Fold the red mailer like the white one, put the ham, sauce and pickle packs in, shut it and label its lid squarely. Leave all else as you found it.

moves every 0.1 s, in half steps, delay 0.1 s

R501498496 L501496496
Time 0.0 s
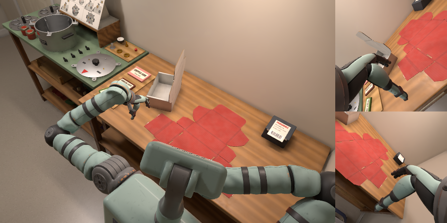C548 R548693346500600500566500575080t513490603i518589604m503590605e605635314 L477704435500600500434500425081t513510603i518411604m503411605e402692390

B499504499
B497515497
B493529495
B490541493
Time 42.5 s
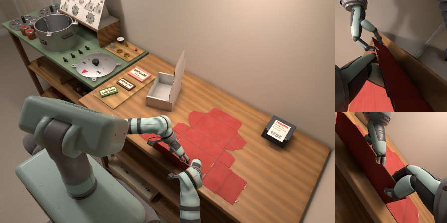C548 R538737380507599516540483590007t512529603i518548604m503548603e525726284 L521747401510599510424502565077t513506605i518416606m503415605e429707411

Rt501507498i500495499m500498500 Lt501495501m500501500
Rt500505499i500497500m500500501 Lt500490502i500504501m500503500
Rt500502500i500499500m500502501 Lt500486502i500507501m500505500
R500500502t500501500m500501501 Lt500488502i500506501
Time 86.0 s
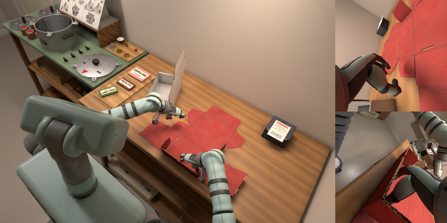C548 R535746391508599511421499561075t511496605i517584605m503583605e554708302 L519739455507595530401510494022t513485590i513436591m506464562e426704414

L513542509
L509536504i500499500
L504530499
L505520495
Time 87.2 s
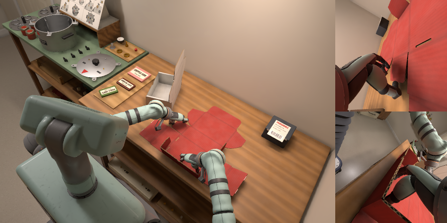C548 R535746391508599512421499561075t512495605i517584605m503583605e554708302 L524746455518593531402521495026t512488591i513434591m505463562e428707411

L511464488501500476500t504499500
L516464483500500482500
L523466478500500490500t505498499
L530472473499502494500t506498499
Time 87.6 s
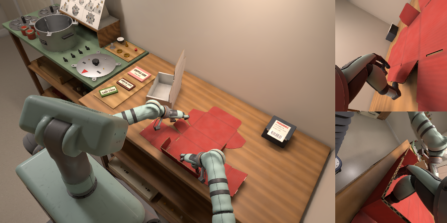C548 R535746391507599512421499561076t512495604i517583605m503584605e554708302 L527739452530590532406533496027t511488591i513434591m505463562e426709410

L534476470499504494500t506498499
L540484463493512495500t507498499
L540492461487520495500
L541498465484524497500t506499499
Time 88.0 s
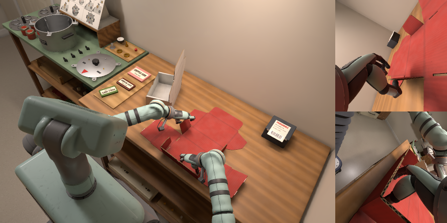C548 R535746391508599512421499561076t513495604i517583605m503584605e554708302 L534735446535590526407536501025t515486590i513434591m505463562e429708410

L538502465484526501500t503500500
L535510466484526511500
L534518470486526522500t500501500
L530524473489522524500t499501500
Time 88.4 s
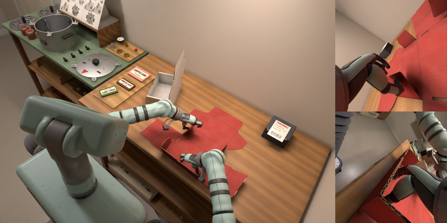C548 R535746391508599511421499561076t514495605i517583605m503584605e554708302 L542737438533594508406532515025t518486590i513434591m505463562e437702413

L525526478491518523500t498500500
L518526483496516520500t498500501
L511524488501512515500t498500501
L505518493502506509500t498501501
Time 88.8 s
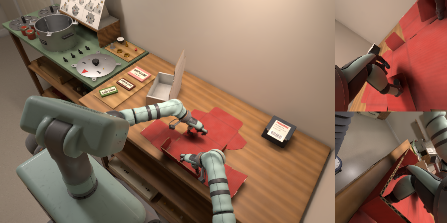C548 R535746391508599511421499561076t514495605i517584605m503584605e554708302 L547744433517598500406517528025t516486590i513434591m505463562e453694411

L503512496501504504500t498501500
L502506498502502502500t497501500
hold
hold
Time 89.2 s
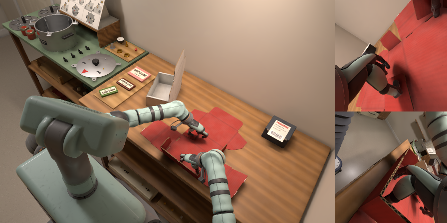C548 R535746391508599511421499561076t514495605i517584605m503584605e554708302 L547746432515599501406514530026t514487590i513434591m505463562e455693410

Lt499500500
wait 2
L500500502
hold
L500500502
hold
Lt501499500
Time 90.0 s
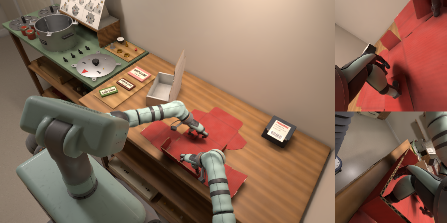C548 R535746391508599511421499561076t514495605i517584605m503584605e554708302 L547746432515599501406514530026t513487590i513434591m505463562e456693410

hold
L498490502499498496500
L495474503498498489500t501500500
L486458509501498484500
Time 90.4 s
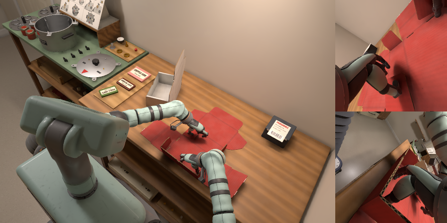C548 R535746391508599511421499561076t514495605i517584605m503584605e554708302 L547744433519598501406518529025t513487590i513434591m505463562e453694411

L473444521504496480500t501500500
L453444532505494483500
L431454540508496489500t499500500
L416472543509498498500
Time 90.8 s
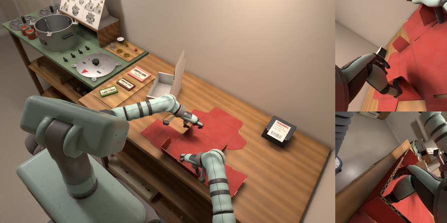C548 R535746391508599511421499561076t514495605i517584605m503584605e554708302 L539733438529595505408527527025t514487590i513434591m505463562e441697415

L409492537507498505500
L406508533506500509500
L405516528504500511500
L405518526502500513500
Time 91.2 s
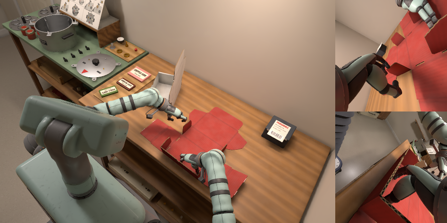C548 R535746391508599511421499561076t514495605i517583605m503584605e554708302 L516733446525596512406521527025t513487590i513434591m505463562e418698420

L405520526501500515500
L408524525502500513500
L414530522502500511500
L432538515502500509500
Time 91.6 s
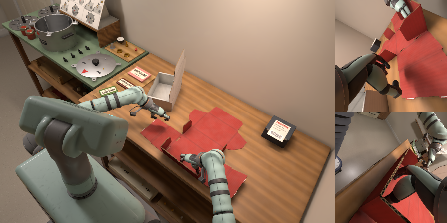C548 R535746391508599511421499561076t514495604i517583605m503584605e554708302 L495739452516598513405512527025t513487590i513434591m505463562e404697420

L456544506
L480544500
L496538497
L505528495
